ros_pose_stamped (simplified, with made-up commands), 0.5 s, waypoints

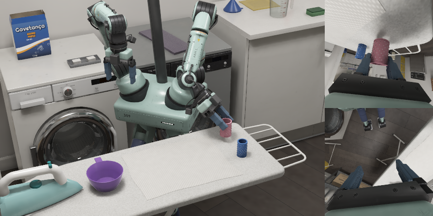R 297 15 1111, 0 0 -100, 0 100 0, 94. L 234 429 954, 8 75 -66, -99 11 0, 45. Camera 1901 891 2002, -80 -35 -49, -39 92 -3
right_pose: {position: {x: 0.2972, y: 0.0145, z: 1.1112}, orientation: {x: 0.000, y: 1.000, z: 0.000, w: 0.000}}
right_gripper: {position: 0.0940}
left_pose: {position: {x: 0.2337, y: 0.4291, z: 0.9544}, orientation: {x: -0.608, y: 0.678, z: 0.276, w: 0.308}}
left_gripper: {position: 0.0450}

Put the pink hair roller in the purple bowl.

right_pose: {position: {x: 0.2971, y: 0.0142, z: 1.1113}, orientation: {x: 0.000, y: 1.000, z: 0.000, w: 0.000}}
left_pose: {position: {x: 0.2959, y: 0.3749, z: 1.0171}, orientation: {x: -0.532, y: 0.739, z: 0.241, w: 0.337}}
left_gripper: {position: 0.0420}
